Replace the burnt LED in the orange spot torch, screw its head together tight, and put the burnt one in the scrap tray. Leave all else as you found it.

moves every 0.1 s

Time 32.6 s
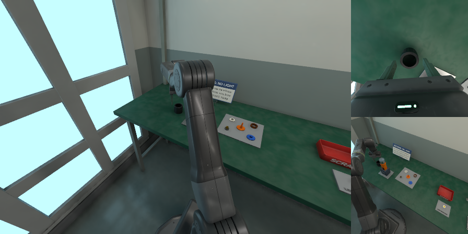C537 R505611434500600500600500499072e512536343

R503449495500501500500
R506449492
R509450489500501500500
R512453484499502500500
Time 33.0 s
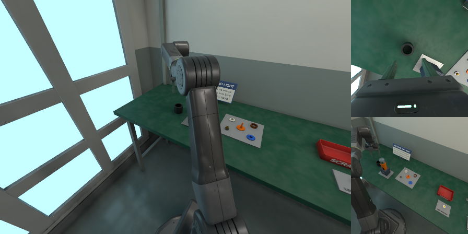C537 R508589431500600501600500497066e514532338

R516456480
R521461474500501500500
R525468469
R528477464500501500500
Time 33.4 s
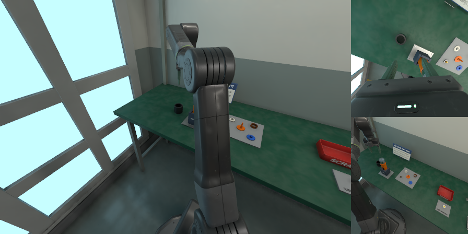C537 R516572420500600500600500495066e519525328

R530486462
R529495464500501500500
R525503469500502500500
R516508480
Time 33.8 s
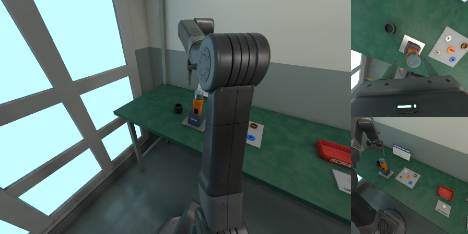C537 R528570406500600500600500493066e525517313

R507510490
R502508497
R501502499
hold
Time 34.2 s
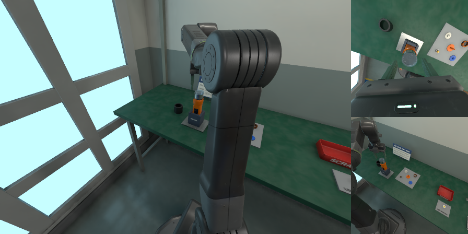C537 R530573403500600500600500493066e526516311

hold
R500511499
R500521499
R501523499
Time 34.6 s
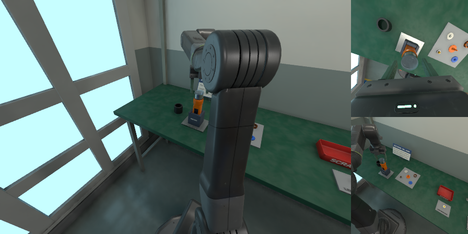C537 R530579403500600500600500493066e526516311

R501519499
R500511499
hold
hold
R501499498500501500473
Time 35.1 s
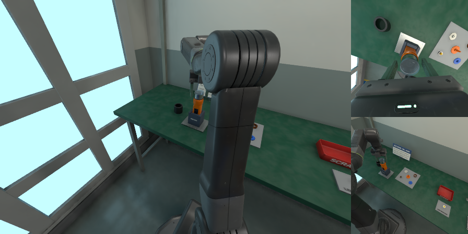C537 R530583403500600500600500493066e526517311

hold
hold
hold
hold
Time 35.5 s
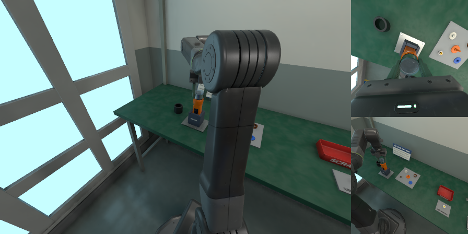C537 R530583403500600500600500492047e526516311

hold
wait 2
R500492499500499500490
R499484500500498500500
R492482501500497500500
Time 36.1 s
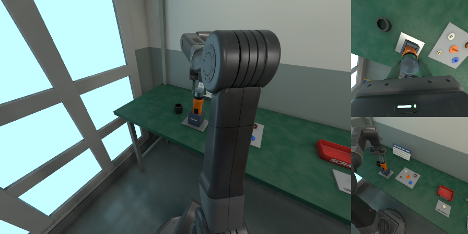C537 R530579404500600500600500494047e526516311

R483485503500496500500
R468491507500496500500
R457499510500497500500
R452508511500497500500
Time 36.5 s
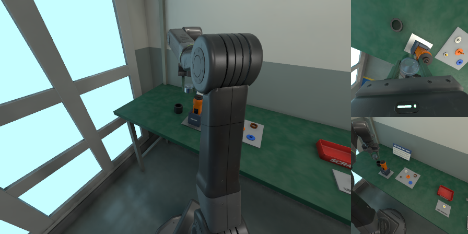C537 R514577407501600500600499500047e521518314

R453516510500497501500
R458525509500497501500
R463533508501497501500
R470540506501497501500
